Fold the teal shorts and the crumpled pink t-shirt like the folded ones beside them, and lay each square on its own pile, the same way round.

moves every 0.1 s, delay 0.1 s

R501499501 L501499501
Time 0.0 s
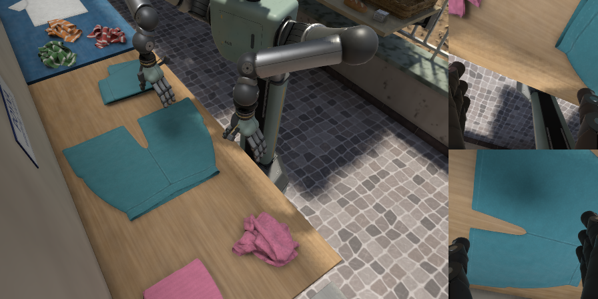C551 R428706494499600500581500442126t500425645i523574647m500574647r477574647e401611560 L513707427499600500419500558126t500576645i523426647m500426647r477426647e584613432

B502501495
B508504482
B516508465
B523511450
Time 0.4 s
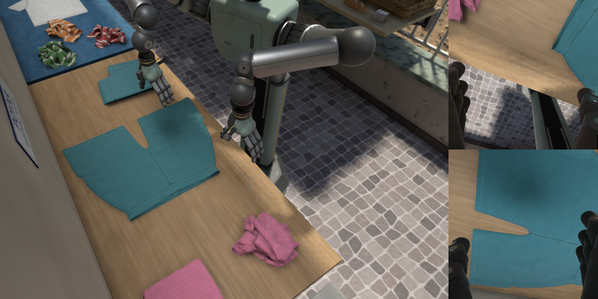C551 R426706496499600500579500439126t500425645i523574647m500574647r477574647e401611561 L509706426499600500421500561126t500576645i523426647m500426647r477426647e582613430

B528512440
B531513435
L500499502 B530513435
B527512441
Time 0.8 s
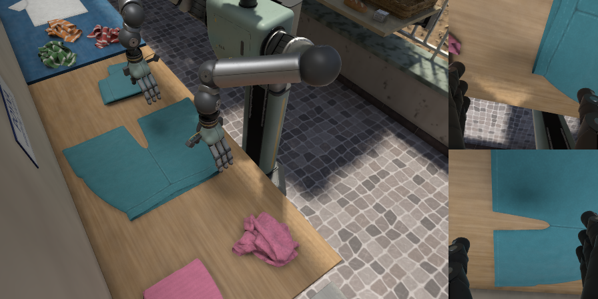C551 R412706502500600500567501425126t500425645i523574647m500574647r477574647e401611571 L482707418500600500433500574126t500576645i523426647m500426647r477426647e556613411

B522510450
B515507465
B507503483
R502499502
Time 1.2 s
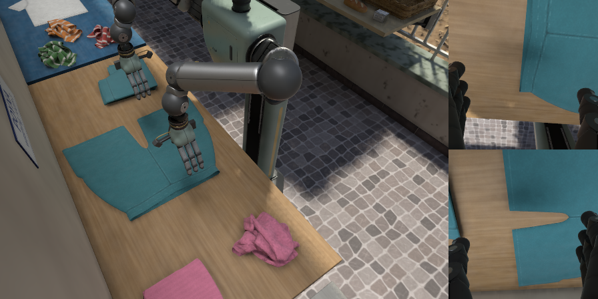C551 R404706509500600500556500417126t500425645i523574647m500574647r477574647e403611581 L462707417500600500444500583126t500576645i523426647m500426647r477426647e532613398

hold
hold
hold
hold
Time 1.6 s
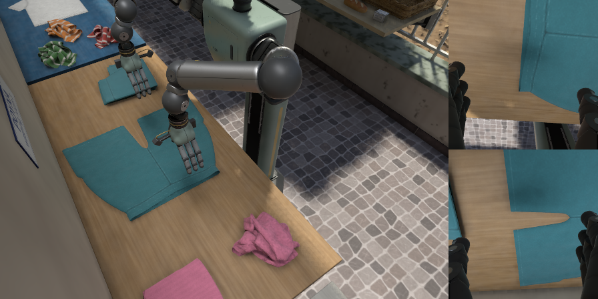C551 R405706510499600500556500417126t500425645i523574647m500574647r477574647e403611581 L462707418499600500444500583126t500576645i523426647m500426647r477426647e531613398

Ri500501500r500501500
Ri500507497r500507497
Ri500516492r500516492
Ri500518490r500518490
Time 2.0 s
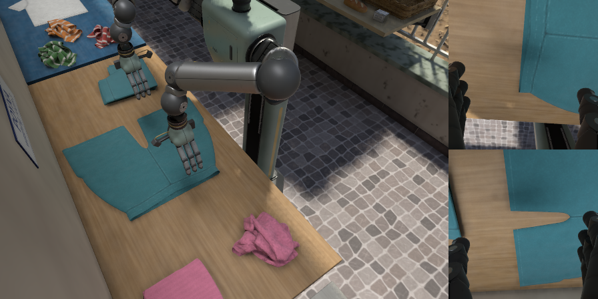C551 R404706510500600500556500417126t500425645i523577645m500574647r477577645e403611581 L462707418500600500444500583126t500576645i523426647m500426647r477426647e531613398

Ri500520487r500520487
Ri500514490r500514490
Ri500510492r500510492
L501499501
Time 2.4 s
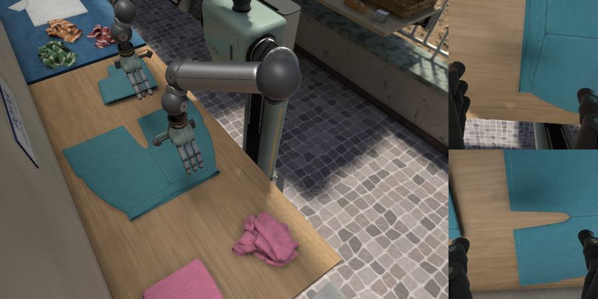C551 R405706510499600500556500417126t500424645i523599632m500574647r477599632e403611581 L462707418500600500444500583126t500576645i523426647m500426647r477426647e531613398

hold
R500499500t500503500m500498500 L500499500t500497500i500503500m500503500r500503500
R494500496499500501500t500506500m500494500 L495501498t500494500i500506500m500506500r500506500
R487502492t500509500m500491500 L489503495t500491500i500509500m500509500r500509500
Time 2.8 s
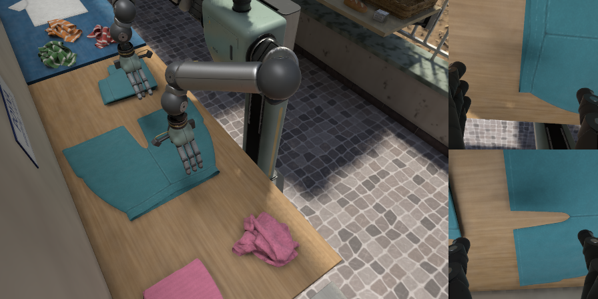C551 R404706509499600500556500417126t500426645i523602629m500572647r477602629e403611581 L462707418500600500444500583126t500574645i523428647m500428647r477428647e531613398

R482503490499500502500t500510500m500490500 L486504494t500490500i500510500m500510500r500510500
R480503488499500502500t500510500m500490500 L484504493t500490500i500510500m500510500r500510500
R479504487498500503500t500508500m500490500 L483505492t500492500i500510500m500510500r500510500
R478505486498500503500t500507499m500489499 L482506492t500494500i500511500m500511500r500511500
